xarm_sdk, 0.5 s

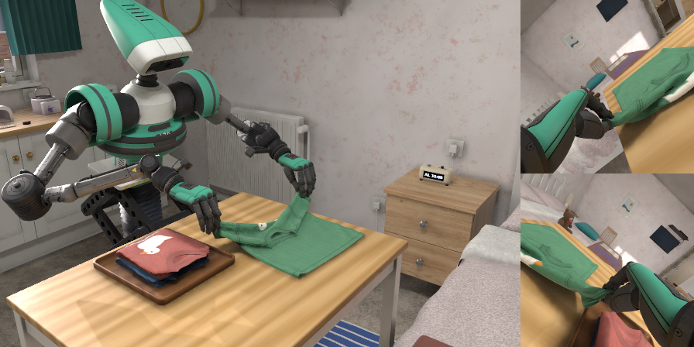R 552 -187 84, 41 7 -91, 90 15 42, 0, tips 14 43 124, 22 51 126, 6 47 123, -12 47 122, -28 49 109. L 570 174 60, 40 -7 -91, -90 14 -41, 0, tips 12 -41 124, 22 -51 126, 6 -54 127, -12 -47 122, -28 -49 109. Base. Camera 1342 -932 604, -61 72 -33, 77 64 -2
right.set_servo_cartesian([552.0, -187.4, 83.8, 155.2, -0.1, 99.3])
right.set_gripper_position(0)
right.move_thumb(13.9, 42.8, 123.9)
right.move_index(21.8, 50.9, 125.9)
right.move_middle(6.0, 46.6, 123.5)
right.move_ring(-12.4, 47.2, 121.9)
right.move_little(-27.7, 49.3, 109.1)
left.set_servo_cartesian([569.7, 174.0, 59.6, -156.0, -0.2, -98.8])
left.set_gripper_position(0)
left.move_thumb(12.3, -41.0, 124.3)
left.move_index(21.9, -50.5, 125.8)
left.move_middle(6.5, -53.5, 126.5)
left.move_ring(-12.3, -47.2, 121.9)
left.move_little(-28.0, -49.0, 109.5)
base.move(0.0, 0.0, 0.0)

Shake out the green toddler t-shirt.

right.set_servo_cartesian([522.2, -181.5, 68.7, 159.7, -0.1, 100.3])
right.move_thumb(21.6, 83.1, 98.6)
right.move_index(18.6, 25.2, 112.2)
right.move_middle(4.8, 38.0, 118.1)
left.set_servo_cartesian([543.7, 172.6, 40.2, -160.1, -0.5, -99.3])
left.move_thumb(21.2, -82.5, 99.1)
left.move_index(18.2, -25.2, 112.9)
left.move_middle(5.2, -39.0, 118.8)
left.move_ring(-12.3, -47.7, 121.9)
base.move(0.0, -0.1, 0.0)
